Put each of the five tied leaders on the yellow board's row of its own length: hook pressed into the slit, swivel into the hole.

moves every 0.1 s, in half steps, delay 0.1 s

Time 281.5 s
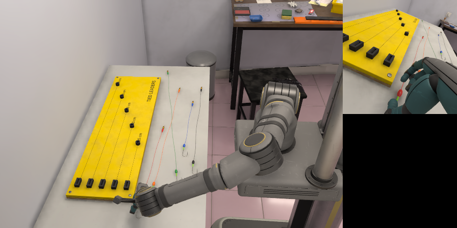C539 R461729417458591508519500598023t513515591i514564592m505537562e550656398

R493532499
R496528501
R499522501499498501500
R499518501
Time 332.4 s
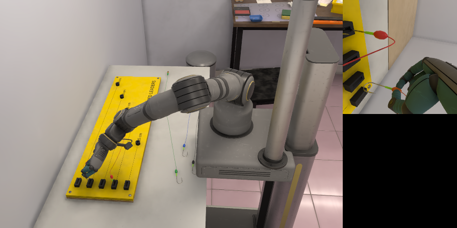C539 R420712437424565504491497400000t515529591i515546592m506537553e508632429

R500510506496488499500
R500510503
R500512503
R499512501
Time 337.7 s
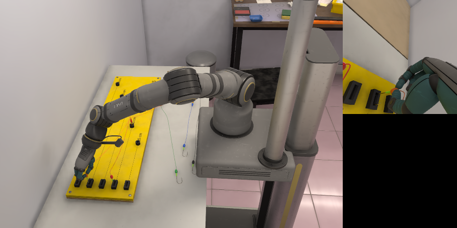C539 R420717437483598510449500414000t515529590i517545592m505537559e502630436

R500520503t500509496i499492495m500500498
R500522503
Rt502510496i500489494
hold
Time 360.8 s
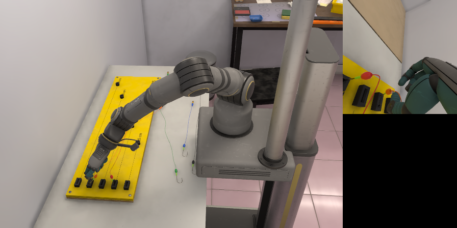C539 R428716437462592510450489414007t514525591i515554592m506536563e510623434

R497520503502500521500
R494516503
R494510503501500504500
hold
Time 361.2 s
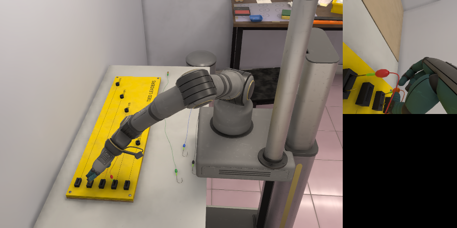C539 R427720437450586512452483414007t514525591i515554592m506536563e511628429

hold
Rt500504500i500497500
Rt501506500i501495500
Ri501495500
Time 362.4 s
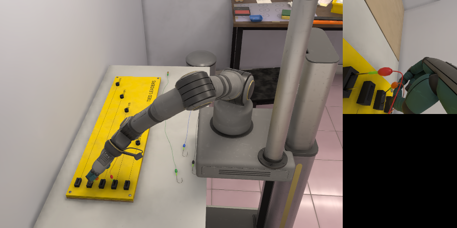C539 R427720437449585512452484414000t515533590i516545592m506536563e511629429

hold
R499498501499500499500m500500497
R493496502498500490500m500500497
R487492502500500480500
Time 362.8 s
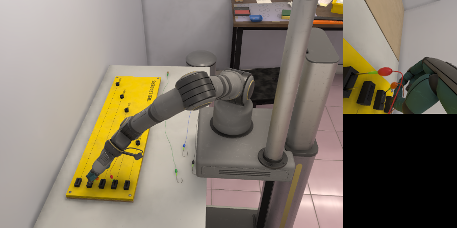C539 R427720437449585512452484414000t515534589i516543591m506536560e511629429

R480490503499500472500m500500498
R476490505498500468500
R473490505498500468500t501502499i501497499m500501498
R475492506498500468500t501503499
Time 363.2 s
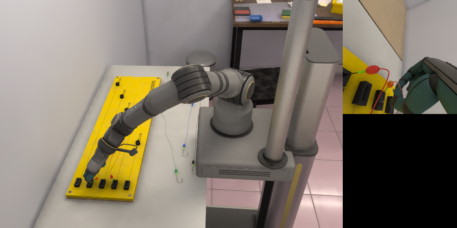C539 R425719437462592512450490414000t515534589i516543591m506537557e508626434

R476494505498500470500t501504498i501496498m500500498
R480498506500500475500t501505498i501495497m500500498
R487500504500500483500t501506498
R493502504t501506497i500494496m500501498
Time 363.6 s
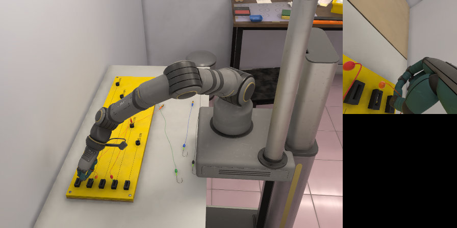C539 R421719437478597511449498414000t515534589i517542591m506537554e502627438

Ri499495497
hold
hold
hold
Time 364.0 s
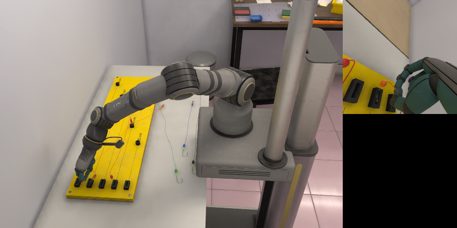C539 R420719438482598511449500414000t515535589i518542591m506538553e501628439

hold
hold
hold
hold
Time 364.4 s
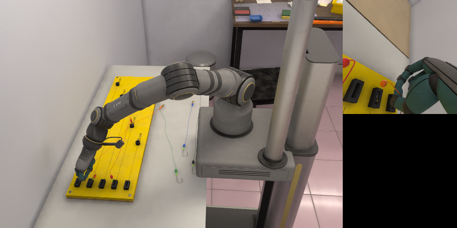C539 R420719438482598511449500414000t515535589i518542591m506538553e501628439

hold
hold
hold
hold
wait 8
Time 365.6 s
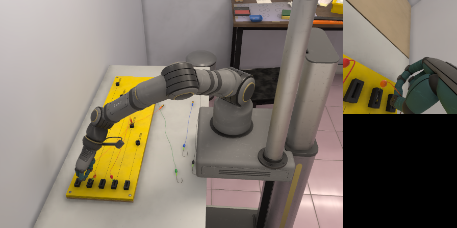C539 R420719438482598511449500414000t515535589i518542591m506538553e501628439

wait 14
Rt501503498i500496497m500499501
Rt500496500i499504499m500499504
Rt500489502i498512501m499499508
Rt499487502i497515501m499500507
Rm500500505
Rt500495500i498506500m500500503
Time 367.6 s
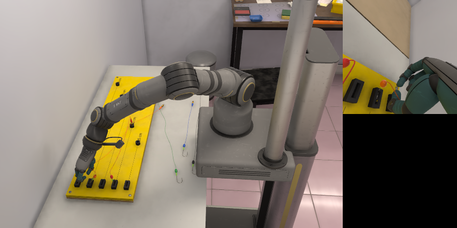C539 R420719438482598511449500414006t514526591i516552591m505537559e501628439

Ri499502500
hold
R506500500500500508500
R513502498500500517500
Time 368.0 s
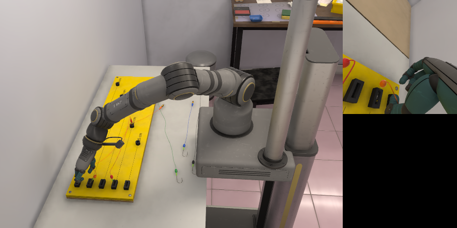C539 R420719438482598511449500414014t514521591i514558592m505537562e501628439

R524504495502500530500e531486480
R531506497504500540500e539490468
R534506497505500541500e542500460
R530506501505502538500
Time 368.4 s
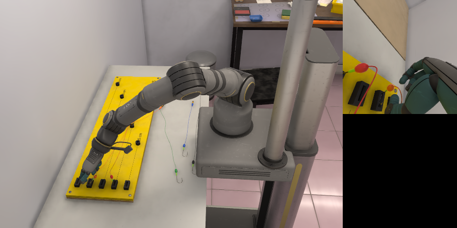C539 R424720437465593511450492414014t514521591i514558592m505537562e505626436

R520504502503502528500
hold
hold
hold
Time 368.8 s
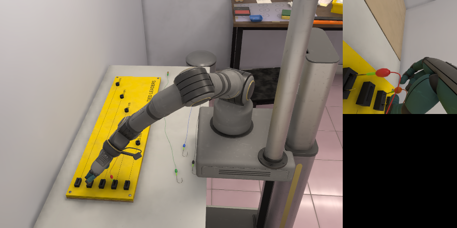C539 R427720437451586514451486414014t514521591i514558592m505537562e510627431

hold
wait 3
Rt500505500i500496500
R501498501501498499500i500495500
Ri500495500
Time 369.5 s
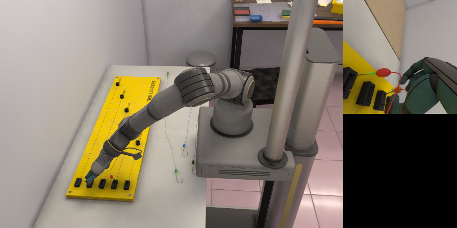C539 R427720437451586514451486414011t514523591i514556592m505537562e510627431

Ri500495500
Rt500501500i501495500
Rt500501500i501495500
Rt500502500i501495500
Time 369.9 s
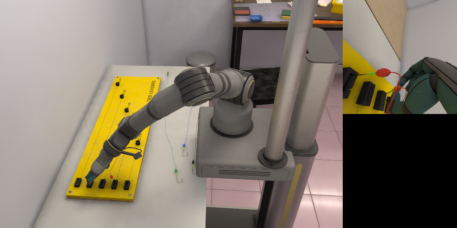C539 R427720437452586514451487414005t514526591i515550592m505537562e510627431

Rt500503500i500495500
Rt500504500i500495500
Rt500500499i500499499
Rt501504497i501496497m500500499
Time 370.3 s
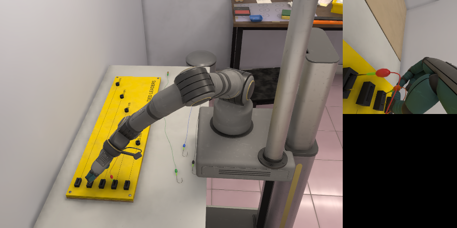C539 R427720437452586514451487414001t514528591i515546593m505537562e510627431

Rt501507496i502493495m500500497
hold
Ri501494497m500500497
Rt500504499i500497499m500500497
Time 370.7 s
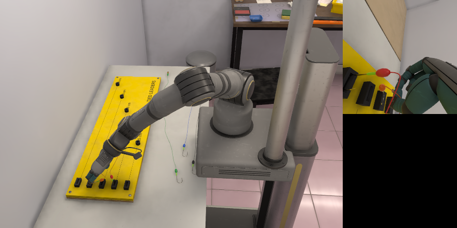C539 R427720437452586514451487414000t515532588i517541589m505537560e510627431

Rt500498502i499502503m500500502
Rt500502502i500498502m500500504
Rt500503501i500497500
Rt500505500
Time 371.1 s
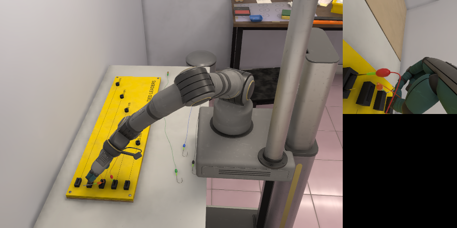C539 R427720437452586514451487414000t515532591i517542592m505537561e510627431

Rt500505500
Rt500506499
hold
Rt501507498
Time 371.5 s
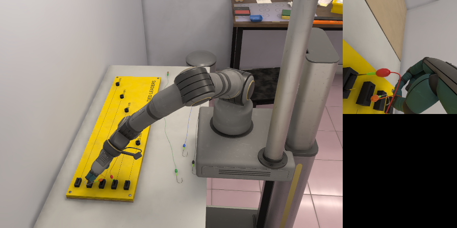C539 R427720437452586514451487414000t514534592i516542592m505537562e510627431

hold
Rt501504497
Rt501507495i501493495m500500498
Rt502509494i502491494m500500497
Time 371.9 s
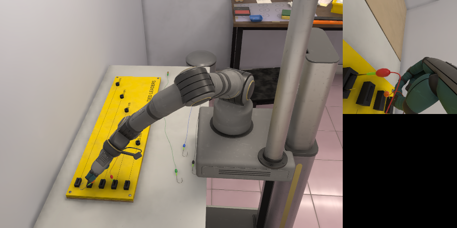C539 R427720437452586514451487414000t514535592i516543593m505537562e510627431

hold
Rt502508495m500500497
hold
Rm500500497
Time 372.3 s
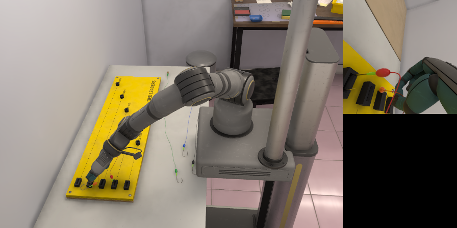C539 R427720437452586514451487414000t513535591i516542592m505537558e510627431

hold
Rm500500497
hold
Rm500500498
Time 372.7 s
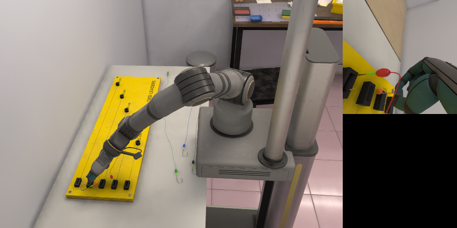C539 R427720437452586514451487414000t513535591i516542592m505537555e510627431

Rm500501498
hold
hold
hold
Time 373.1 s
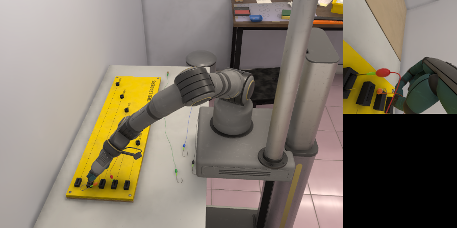C539 R427720437452586514451487414000t513535591i516542592m505538553e510627431

hold
hold
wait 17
R497494500496506499500
R494486500491512495500
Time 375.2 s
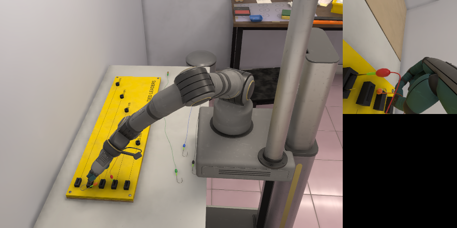C539 R427720437452586514451487414000t513535591i516542592m505538553e510627431

R490474499484522490500
R487466499478530485500
R483458498474536481500
R482454499470540479500
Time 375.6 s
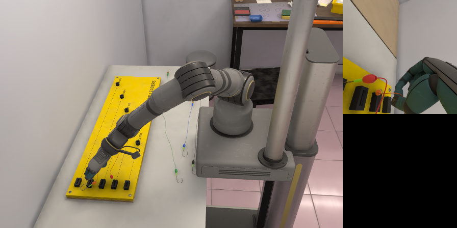C539 R426717436457590512442483421000t513535591i516542592m505538553e511623433

R482450499467544477500
R484450502466546475500
R485450505464548474500
R486450506464550474500e504460554
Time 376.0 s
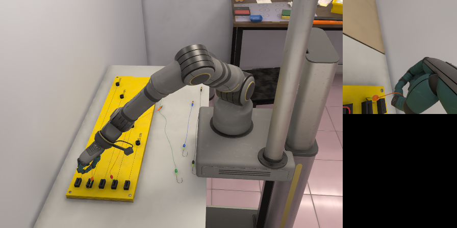C539 R423709435472596504422479441000t513535591i516542592m505538553e511615441

R486450506464550474500
R489454506467546477500
R489460506473538482500
R492470506480528486500
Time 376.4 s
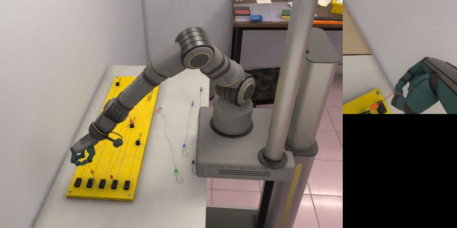C539 R422702436486598489406483470000t513535591i516542592m505538553e511609451

hold
hold
hold
hold
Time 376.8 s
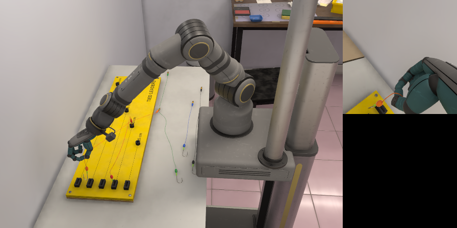C539 R421698436490598483402487483000t513535591i516542592m505538553e511607455

hold
hold
hold
R501500501
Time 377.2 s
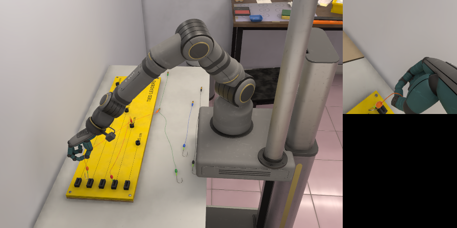C539 R421698436490598482402487483000t513535591i516542592m505538553e511607455

hold
hold
R500500500
hold
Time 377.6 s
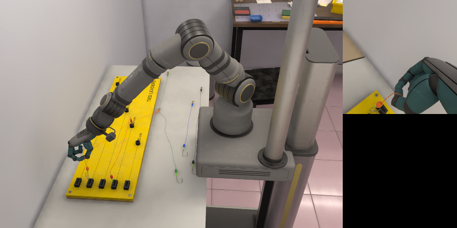C539 R421698436490598482402487483000t513535591i516542592m505538553e511607455

hold
hold
hold
hold
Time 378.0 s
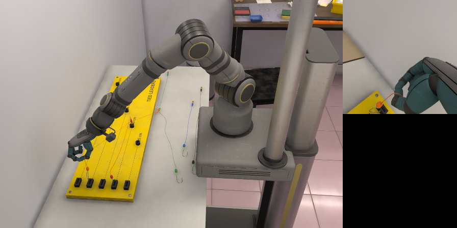C539 R421698436490598482402487483000t513535591i516542592m505538553e511607455

R497500511494506497500
R496504524489514492500
R494508541480526486500
R491512553476534482500
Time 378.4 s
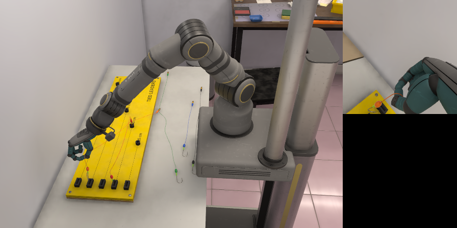C539 R421698437491598480402488487000t513535591i516542592m505538553e511607456

R493518557476534482500
R493524554478528485500
R495532548487518490500
R498538542
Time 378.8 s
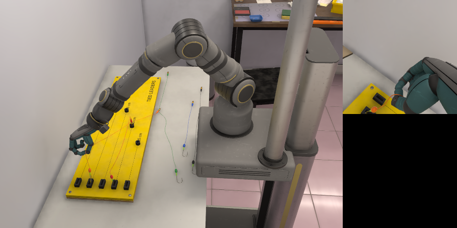C539 R420701445496595468400498506000t513535591i516542592m505538553e508608459

R501540540499504499500
R502536541e479520499
R504532548e480518500
R504528551
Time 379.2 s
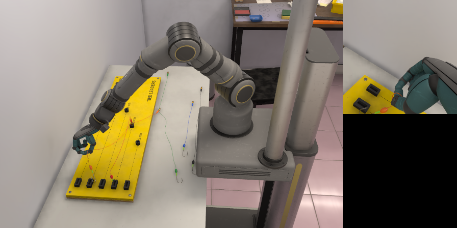C539 R419708452496594466401500510000t513535591i516542592m505538553e504611459

R505528552
R505528552
R505532552
R504536548
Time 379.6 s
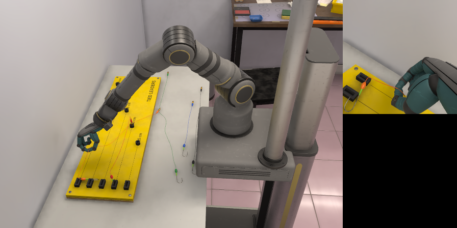C539 R420713460496594466401500510000t513535591i516542592m505538553e500613461

R504540545
R504540542
R504540540
R505538535
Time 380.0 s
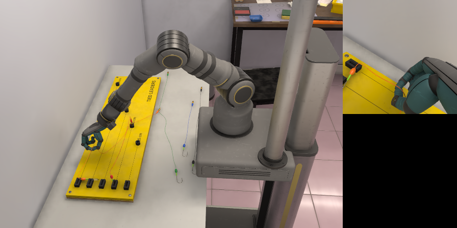C539 R421719468496594466401500510000t513535591i516542592m505538553e496618462

R503534531
R503532528
R502526524
R503520517i502492495
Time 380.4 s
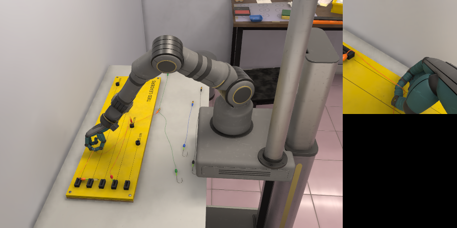C539 R422725473496594466401500510000t513535591i516542592m505538553e492622464

Rt502503497i501498497m500500502
R504504504t501493500i499508499m500499503
R507502501t501486500i498516500m500499508e501502493
R510500501t501485501m500499504e503500491
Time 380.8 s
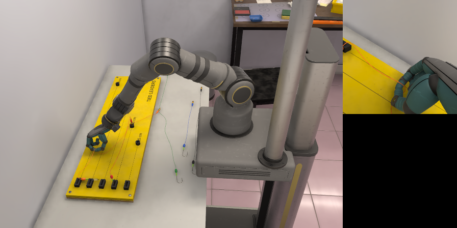C539 R422728475496594466401500510000t514534590i516544591m505538555e491624465

R513498501t500490500
R514494500m500500503
R511490500
R506486500
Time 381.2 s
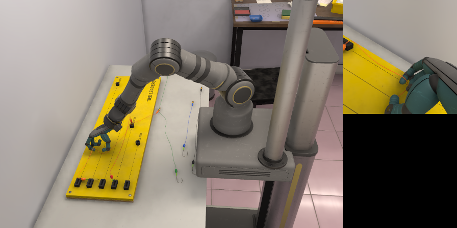C539 R424728476496594466401500510015t514520591i514558592m505536559e491623464

R503488500
hold
hold
hold
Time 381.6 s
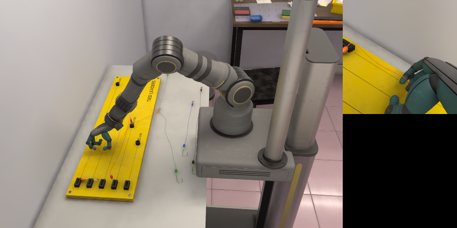C539 R425726475496594466401500510015t514520591i514558592m505537562e493622464

R496492504503500500500
R492482506507500498500
R486468509514500497500
R483454514520500497500
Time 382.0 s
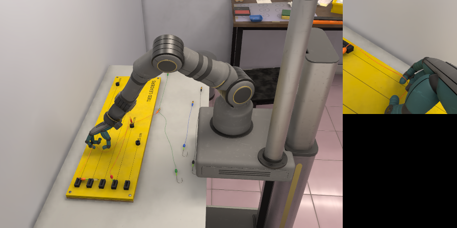C539 R424724476497595468401500510015t514520591i514558592m505537562e493621464

R486438526524500498500
R491428538527500498500
R498420551528500497500e541456501
R504418557528500497500e541460498
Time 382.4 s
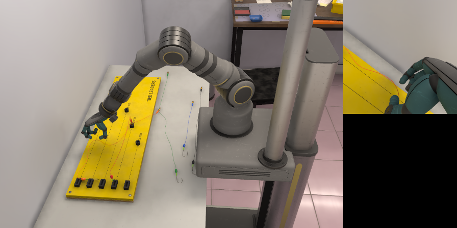C539 R422714481498598482401500510015t514520591i514558592m505537562e498615464

R507430551523500497500e535470495
R506448539516500498500
R503470525510500498500
hold
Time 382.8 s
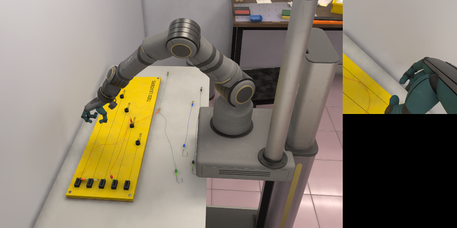C539 R423703489500600494401500510015t514520591i514558592m505537562e504609463

hold
hold
hold
R498502490500490500500t500501500i500499500
R495506479501478501500t501503499i501496499m500500499
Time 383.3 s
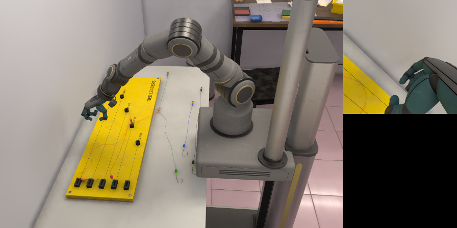C539 R423702490500600496401500510015t514520591i514558592m505537562e505609463

R491510461503458503500t500502500i500497500m500500501
R488516446503440506500i500498499m500500501
R486520434503426506500t500504499i500497499m500500499
R484522427503418506500t500499500i500499500m499500500
